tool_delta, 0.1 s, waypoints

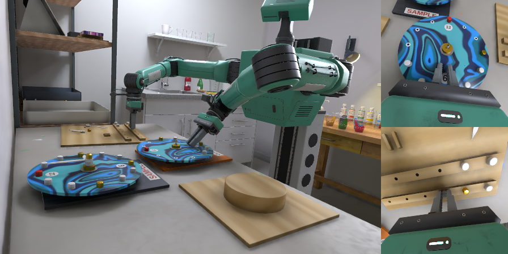R -254 257 1219, 1 100 -1, -43 1 90, 13. L 23 240 921, -59 72 -35, -51 0 86, 13. Base. Camera 292, 2 19 98, 100 -8 0

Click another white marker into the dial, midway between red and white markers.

R500499480499500500487 L492500508500497500500 B500500500
